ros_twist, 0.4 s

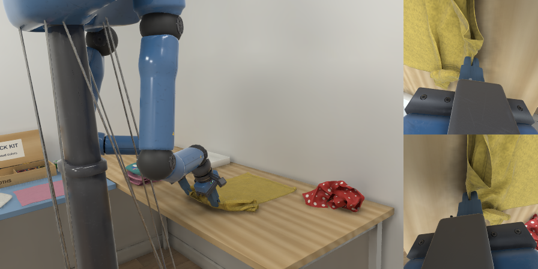R 325 -74 836, 39 11 -91, 88 25 40, 3. L 323 104 836, 39 -11 -91, -88 23 -41, 3. Base. Camera -458 -1127 1368, 57 80 -20, 81 -59 -7

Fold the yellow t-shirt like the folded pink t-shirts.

right_twist: {linear: {x: -0.009, y: -0.001, z: -0.015}, angular: {x: 0.01, y: -0.02, z: 0.03}}
right_gripper: {position: 0.001}
left_twist: {linear: {x: -0.008, y: 0.000, z: -0.014}, angular: {x: 0.00, y: 0.00, z: -0.03}}
left_gripper: {position: 0.000}
cmd_vel: {linear: {x: 0.000, y: 0.000}, angular: {z: 0.000}}
